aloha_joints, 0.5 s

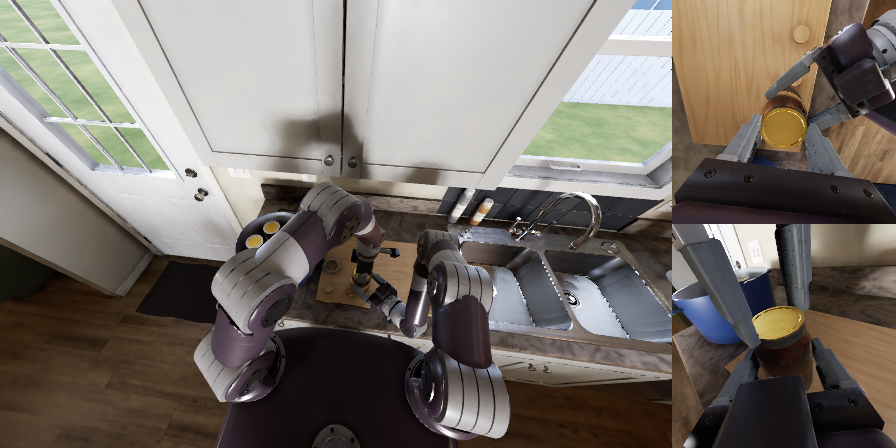R joints 4 77 29 108 -48 -98 -26, 385 -50 115, 68 68 -26, 71 -71 0, 75. L joints -35 33 36 84 -1 28 121, 395 -41 172, 0 0 -100, -100 8 0, 61. Torso joints 946. Base. Camera 19 8 906, 62 8 -78, 12 -99 0
[-0.607, 0.570, 0.620, 1.466, -0.013, 0.483, 2.107, 0.65, 0.074, 1.347, 0.511, 1.893, -0.832, -1.717, -0.451, 0.79, 0.946, 0.000, 0.000, 0.000]

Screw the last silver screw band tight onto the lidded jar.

[-0.596, 0.558, 0.619, 1.473, 0.000, 0.484, 2.093, 0.80, 0.076, 1.348, 0.512, 1.891, -0.837, -1.723, -0.454, 0.53, 0.946, 0.000, 0.000, 0.000]
